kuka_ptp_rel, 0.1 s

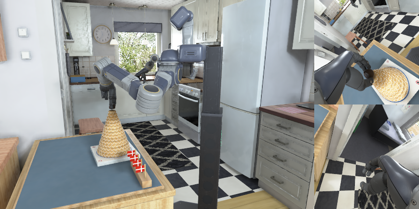R joints 86 81 -69 102 84 -75 1, 458 -385 291, 1 0 -100, 98 20 1, 23, tips 15 28 124, 24 66 125, 6 65 125, -10 40 66, -22 39 60. L joints 84 79 -71 109 112 -85 -44, 371 269 279, 0 -1 -100, -35 94 -1, 25, tips 16 -26 124, 24 -66 125, 7 -65 125, -10 -43 55, -22 -42 51. Torso joints 638. Base. Camera -175 1310 547, 27 -94 -22, -96 -28 -1

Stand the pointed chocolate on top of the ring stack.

R: GRIP(22.8)
L: PTP_REL {A1 0.12, A2 -0.38, A3 -0.32, A4 0.01, A5 -0.37, A6 0.08, A7 -0.27}
L: GRIP(9.7)
